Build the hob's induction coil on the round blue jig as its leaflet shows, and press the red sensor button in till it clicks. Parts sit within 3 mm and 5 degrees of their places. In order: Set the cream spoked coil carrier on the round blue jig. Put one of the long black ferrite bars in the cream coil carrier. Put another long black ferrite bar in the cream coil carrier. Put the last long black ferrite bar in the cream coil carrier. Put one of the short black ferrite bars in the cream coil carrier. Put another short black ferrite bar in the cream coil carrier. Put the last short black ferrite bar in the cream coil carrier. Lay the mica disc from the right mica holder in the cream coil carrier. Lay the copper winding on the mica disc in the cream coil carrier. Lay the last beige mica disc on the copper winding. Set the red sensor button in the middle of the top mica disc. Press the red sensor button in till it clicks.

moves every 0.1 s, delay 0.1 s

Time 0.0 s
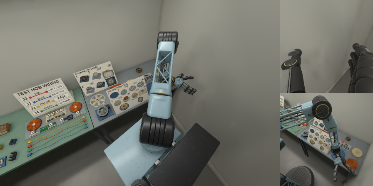C555 R626710424597512479478502402152t500408676i530590678m500590678r470590678e539592408

hold
B505500500
B518500500
B534500499
B544500499
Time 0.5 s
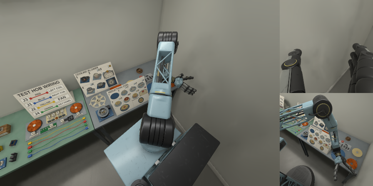C554 R625709425597512479479502402152t500408676i530590678m500590678r470590678e539592408

B545500499
B536500499
B521500499
hold
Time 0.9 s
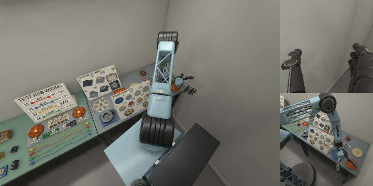C555 R626710424597512479478502402152t500408676i530590678m500590678r470590678e541592407

hold
hold
hold
hold
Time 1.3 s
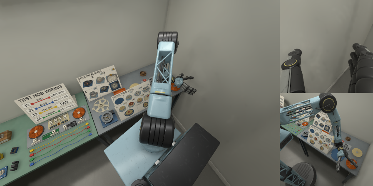C555 R626710425597512479478502402152t500408676i530590678m500590678r470590678e539592408

hold
hold
Ri500503499r500503499
Ri500513494r500513494
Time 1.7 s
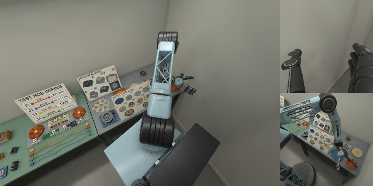C555 R626710424597512479478502402152t500408676i530590678m500590678r470590678e539592408

Ri500520490r500520490
Ri500528482r500528482
Ri500522485r500522485
Ri500515489r500515489
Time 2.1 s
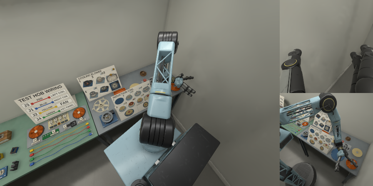C555 R626710424597512479478502402152t500407676i530613666m500590678r470613666e539592408

Ri500508494r500508494
hold
hold
R492497501498498501500t500504500m500497500
R480494502496495504500t500507500m500493500
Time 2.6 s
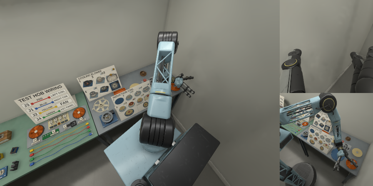C555 R626710424597512479478502402152t500407676i530625657m500590678r470625657e539592408

R464489503493491507500t500510500m500490500
R451484504490488509500t500511500m500490500
R444481506488486510500t500510499m500490499
R441481507487485511500t500508499m500489499
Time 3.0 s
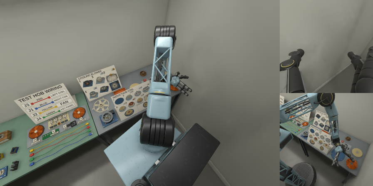C555 R612706426598519490491491401139t500417676i530625657m500580679r470625657e532581406

R440481506487485511500t500506499m500489499
R439481507487485511500t500506500m500490500e483455477
R439480507487485512500t500507500m500490500
R441480507487485512500t500508500m500489500
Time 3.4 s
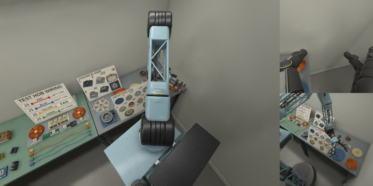C555 R586698430594535507517473405117t500426676i530625657m500567678r470625657e522562398

R440481507487485511500t500508500m500488500
R439483506487484511500t500509500m500488500
R439484505487483511500t500509500m500488498
R439485503488483511500t500509500m500488493
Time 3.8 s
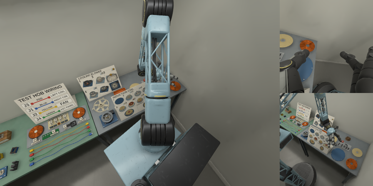C555 R560690433583552520544460419096t500434676i530625657m500553678r470625657e516545386

R439487501488482510500t500509500m500488488e496472474
R438489500488481510500t500509500m500489485e498476476
R438490499489480510500t500509500m500491489e498479477
R438492497489480509500t500509497m500497494
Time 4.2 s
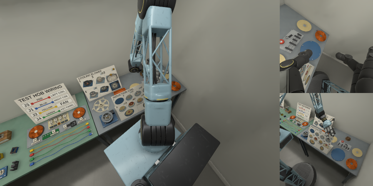C555 R533684434568567530569456443070t500444676i530625657m500537666r470625657e513533375

R438494495489479508500t500511492m500497498
R437496495490478508500t500512487
R438498493491477508500t500511484
R438498491491477508500t500509490
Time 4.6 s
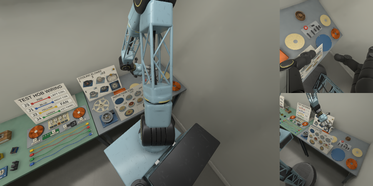C555 R506682432549579537587458475052t500457670i530625657m500532660r470625657e510526367

R438499490491477508500t500506500i500498502m500491497r500498502
R438500491492477508500t500496504i500499500m500499500r500499500e503497496
R439501492492477508500t500498498m500501500
R440502492491477508500t500501496i500501499r500501499
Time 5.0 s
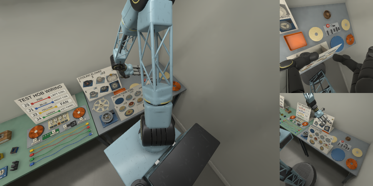C555 R478681428527587540593466511039t500465662i530624658m500527659r470624658e509524363

R439506491492478507500t500502498i500503497m500497499r500503497
R440511491493479507500t500507499i500501499m500487495r500501499
R442518490493481507500t500501499i500503497m500501500r500503497
R446524491494483507500t500501499i500505496m500505502r500505496
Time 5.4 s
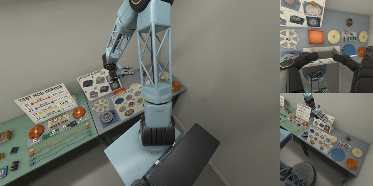C555 R452684423506593536587477544037t500466659i530620661m500526658r470620661e508527367

R449530490495485506500t500499499i500505496r500505496
R453535490496487505500i500505496r500505496
R457539489497490504500
R461543490498492503500i500501499r500501499e473537528
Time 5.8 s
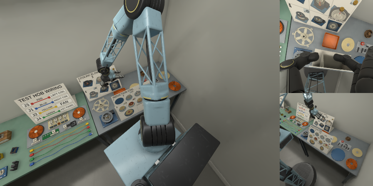C555 R430696418492596528575487565041t500467658i530624658m500531660r470624658e501538379

R465546490499494503500e471539526
R468548490499495503500e469541523
R470549490500496502500e469542520
R470549490500496502500e470545519
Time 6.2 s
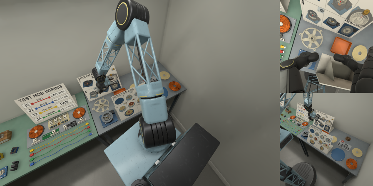C555 R414715414486596524568491573041t500467658i530625657m500531660r470625657e489554389

R470549490500496502500e472546517
R470549490500496502500e472548515
R471548490500497502500e474548513
R473546491500497502500e476547510
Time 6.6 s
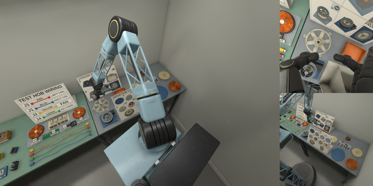C555 R400735409483596523563493577041t500466658i530625657m500531660r470625657e476573396

R477539493500497502500e481540507
R483530495500498501500e487531505
R491517498500499501500e493519503
R497507499e498509502
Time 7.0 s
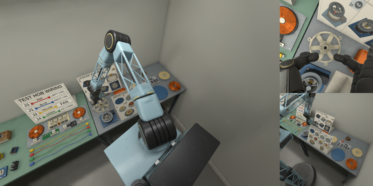C555 R390751406480596521560495580041t500466658i530625657m500531660r470625657e467589399

hold
hold
R500503501
R500512502
